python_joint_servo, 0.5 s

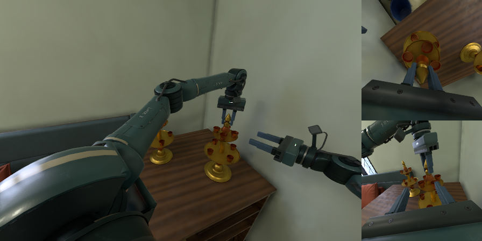R joints 73 9 -74 61 -31 40 -81, 565 160 342, 3 100 -7, 100 -3 0, 65. L joints 105 33 -98 50 -80 98 -138, 602 307 342, 0 0 -100, -41 91 0, 28. Torso joints 442. Base. Head 49 27. Camera 91 69 619, 59 67 -46, 75 -66 0
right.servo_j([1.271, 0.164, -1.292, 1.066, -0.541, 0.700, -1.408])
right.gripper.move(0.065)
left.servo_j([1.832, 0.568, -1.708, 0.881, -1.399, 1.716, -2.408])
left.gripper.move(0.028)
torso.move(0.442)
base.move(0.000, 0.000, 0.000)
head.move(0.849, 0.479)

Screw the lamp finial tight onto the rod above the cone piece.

right.servo_j([1.271, 0.166, -1.293, 1.071, -0.542, 0.698, -1.407])
left.servo_j([1.819, 0.573, -1.679, 0.889, -1.415, 1.727, -2.918])
left.gripper.move(0.000)
